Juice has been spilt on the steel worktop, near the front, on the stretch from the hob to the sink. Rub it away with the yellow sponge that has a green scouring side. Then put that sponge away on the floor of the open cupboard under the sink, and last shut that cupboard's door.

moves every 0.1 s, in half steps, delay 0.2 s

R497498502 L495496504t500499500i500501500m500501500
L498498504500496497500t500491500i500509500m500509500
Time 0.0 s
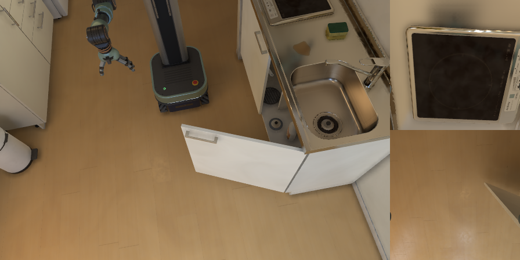C563 R378779471500600500599500516126t500425646i512574647m488574647e365744546 L625764584500600500401500483126t500575645i512426647m488426647e555683616

L502502506501490494500t500488500i500512500m500512500
L507506509501482492500t500489500i500511500m500511500
L511510511503476488500t500492500i500511500m500511500
L515512509503472485500t500493500i500504500m500504500e498520504
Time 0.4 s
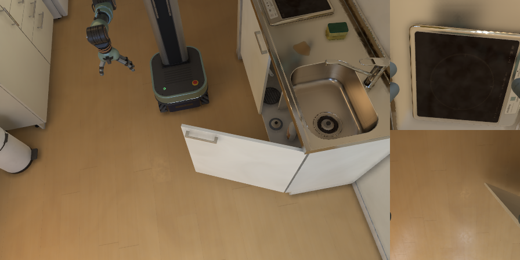C563 R378779471500600500599500516126t500425646i512574647m488574647e365744546 L626765585502600501402503478112t500565646i512436647m488436647e555683616

L518514507503470485500t500494500i500504500m500504500e494536505
L518514504501468484500t500501500i500501500m500501500e494536502
L520512502499468483500t500498501i500508500m500508500
L519510498498468481500t500500499i500503500m500503500
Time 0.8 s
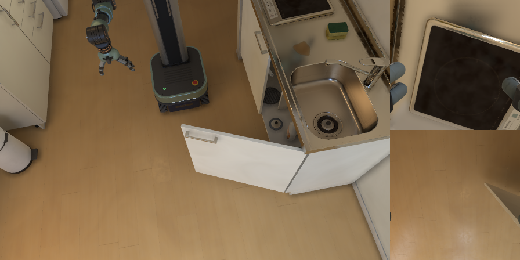C563 R378780471500600500599500516126t500425646i512574647m488574647e365744546 L630768586512599505410513458097t500557646i512443647m488443647e554686617

L516512495498468481500t500497500i500502500m500502500
L518508491497470480500t500486500i500509500m500509500
L517508487494470479500t500499500i500499500m500499500
L518506484492470481500
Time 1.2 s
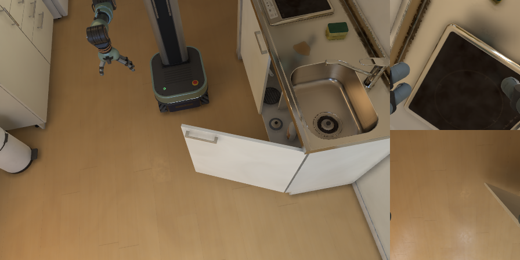C563 R378779471500600500599500516126t500425646i512574647m488574647e365744546 L636771585524597508425523438091t500556646i512447647m488447647e553692616

L518504481491470479500
L516502478490472480500
L515500473488472479500
L515496471488474479500
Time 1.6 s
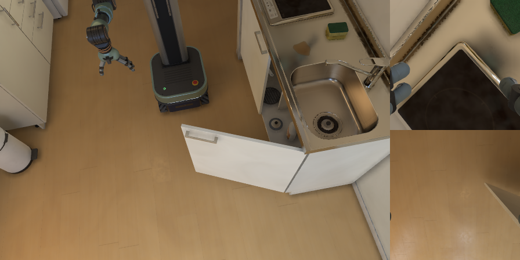C563 R378779471500600500599500516126t500425646i512574647m488574647e365744546 L641773581536593509445529422091t500555646i512447647m488447647e552698614

L514496469487474480500
L513492465484474479500
L513490462483476478500
L511486459483476478500
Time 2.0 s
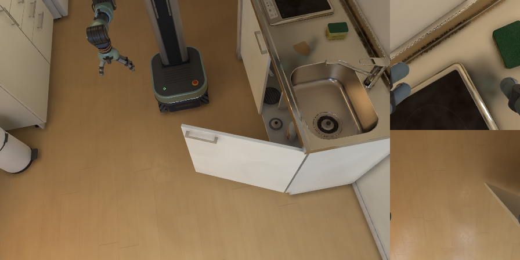C563 R378779471500600500599500516126t500425646i512574647m488574647e365744546 L645773574548587509466527410091t500555646i512446647m488446647e551703610

L511484456480478478500
L510480454480478478500
L508478451478480479500
L506474452480482480500
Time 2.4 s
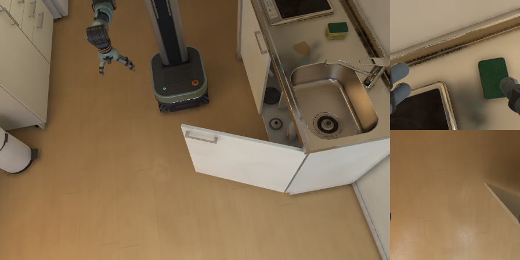C563 R378779471500600500599500516126t500425646i512574647m488574647e365744546 L649770563561579507489517402091t500555646i512446647m488446647e549708604

L505476458481484482500
L503480465483488485500
L500484477488492491500
L497488487494496495500
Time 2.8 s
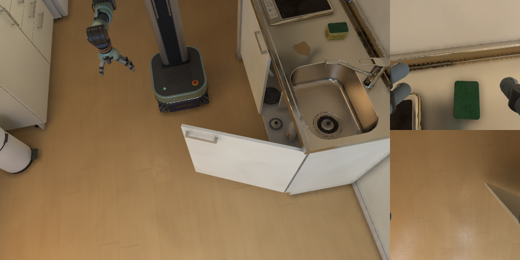C563 R378779471500600500599500516126t500425646i512574647m488574647e365744546 L651766553570572504502504400091t500555646i512446647m488446647e547710599

hold
L497494502499500498500
hold
hold
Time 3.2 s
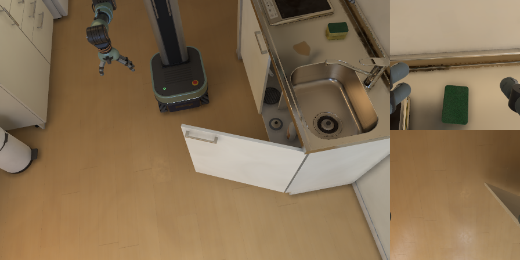C563 R378779471500600500599500516126t500425646i512574647m488574647e365744547 L651764551572570503504500400091t500555646i512446647m488446647e547711597

R498502501 L497500502
R498512501e500510497 L497510502e499514496
R498524501e500524497 L497522502e500526497
R498534501e500536497 L497532502e500538497
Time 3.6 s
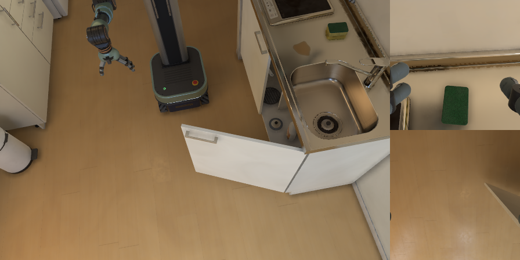C563 R378780471500600500599500516126t500425646i512574647m488574647e365744547 L651764551572569503504500400091t500555646i512446647m488446647e547711597

R498544501e502542499 L497542502e498544494
R497552502e500544500 L497550502e495548491
R497550502e500542500 L497548502e495546491
R497542502e500540500 L497540502e498542494
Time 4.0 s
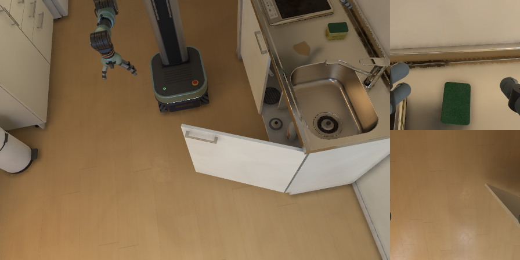C563 R378789471500600500599500516126t500425646i512574647m488574647e365751547 L651774551572569503504500400091t500555646i512446647m488446647e546718597

R497536502e500538497 L497534502e500540497
R497536502e500538497 L497534502e500540497
R498540501e500540497 L495538504e499542496
R498540501e502538499 L497538502e499542496
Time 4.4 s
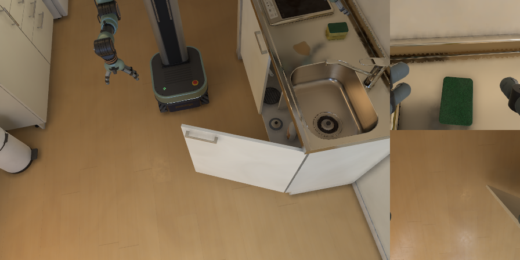C563 R378800471500600500599500517126t500425646i512574647m488574647e365763547 L651784551572569503504500400091t500555646i512446647m488446647e546730597

R498540501e502540499 L497538502e499542496
R498540501e500542497 L496538501e500542497
R498538501e500540497 L496536501e500542497
R497538502e502540499 L497536502e499542496
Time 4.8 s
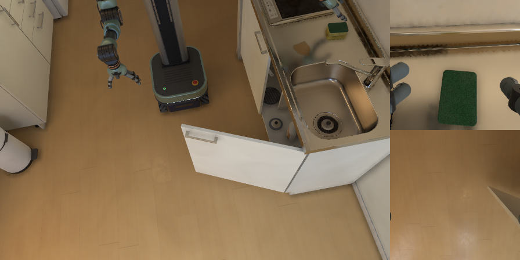C563 R378808471500600500599500516126t500425646i512574647m488574647e365769547 L651793551572569503504500400091t500555646i512446647m488446647e546737597

R497540502e502540499 L498538504e499542496
R497538502e500540497 L497536502e500542497
R498536501e500540497 L497534502e500542500
R498530501e502540496 L497528502e501540502
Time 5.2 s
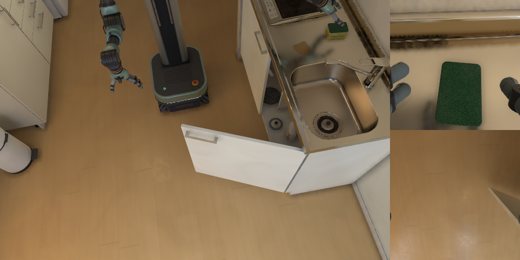C563 R378817471500600500599500517126t500425646i512574647m488574647e365778547 L651801551572569503504500400091t500555646i512446647m488446647e546746597

R498518501e502526496 L497516502e501526502
hold
hold
hold
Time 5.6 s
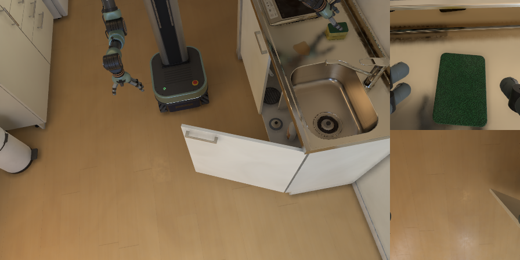C563 R378822471500600500599500516126t500425646i512574647m488574647e365787546 L651807551572569503504500400091t500555646i512446647m488446647e547754598

hold
hold
Lt500495500i500504500m500504500
L497502500500502500500
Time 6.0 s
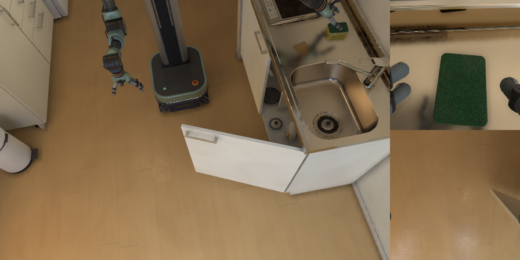C563 R378822471500600500599500516126t500425646i512574647m488574647e365786546 L651807551572569503504500400091t500555646i512446647m488446647e547754598

L496506498i500504500m500504500
L496506498500502500500t500495500i500504500m500504500
L496506498500502500500t500500499i500501500m500501500
L496508498500502500500t500497500i500504500m500504500
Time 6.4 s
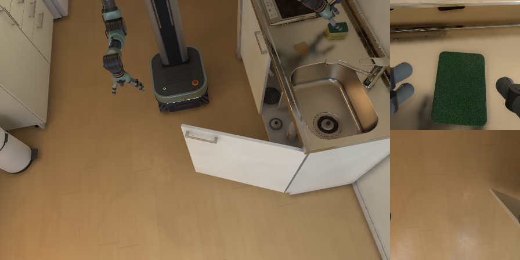C563 R378822471500600500599500516126t500425646i512574647m488574647e365787546 L651808550572569502503500400083t500550646i512450647m488450647e546754597

L496510498500502500500t500501500i500499500m500499500
L496508498500504500500t500501500i500499500m500499500
L496506498
L497506500
